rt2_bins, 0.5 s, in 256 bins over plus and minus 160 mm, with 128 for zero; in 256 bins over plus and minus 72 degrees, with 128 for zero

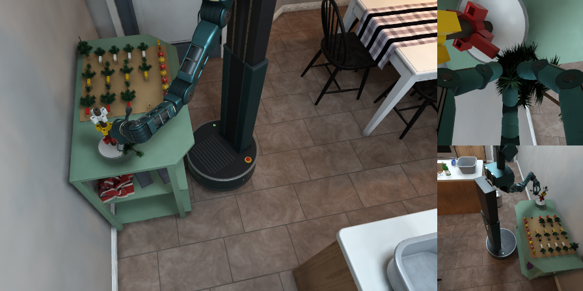R 627 65 1010, 10 -35 -93, -28 89 -37, 20, tips 0 -19 152, 15 9 152, -16 9 152. Base. Camera 749 826 2048, -35 -40 -85, -78 63 2

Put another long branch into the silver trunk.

0 128 132 138 128 128 128 214 128 124 129 132 131 129 124 131 129 128 128 128
